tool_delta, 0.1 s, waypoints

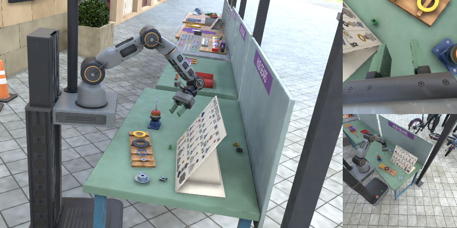R 93 637 1621, -48 63 -61, -79 -1 61, 36. Base. Camera 1617, 4 37 93, 99 -11 0

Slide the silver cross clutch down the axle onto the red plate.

R519467546501500499500 B500500500
